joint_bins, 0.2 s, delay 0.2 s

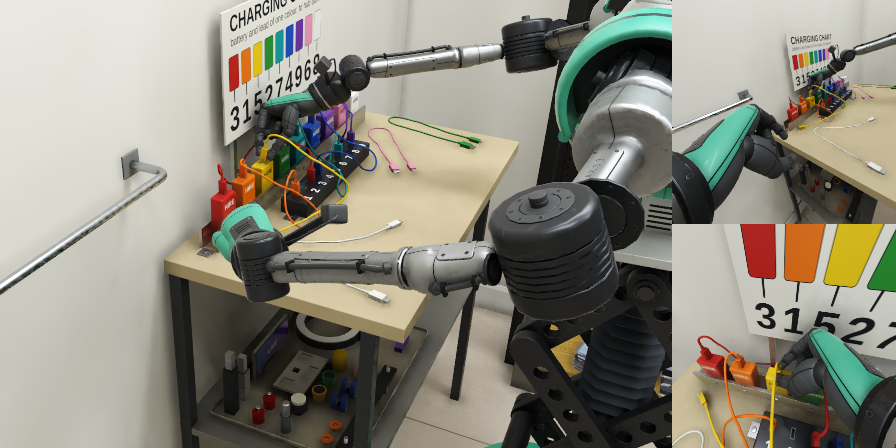R joints 63 33 -70 68 63 -28 48, 670 -87 111, 12 58 -81, 99 -7 9, 1, tips 12 35 125, 16 56 126, 7 45 63, -10 43 56, -22 41 50. L joints 26 84 -45 97 163 -41 -69, 454 297 163, 6 -62 -78, -78 45 -42, 15, tips 15 -26 124, 15 -68 125, 6 -43 74, -10 -40 66, -21 -39 59. Torso joints 310. Base. Camera 15 1126 744, 33 -80 -50, -91 -40 4

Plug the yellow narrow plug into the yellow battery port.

129 127 128 124 136 128 119 0 128 128 128 128 128 128 128 128 128 128 128 128 128 128 128 128 128 128 128 128 128 128 40 128 128 128 128 128 128 128 128 128 128 128 128 128 128 128 128 128 128 128
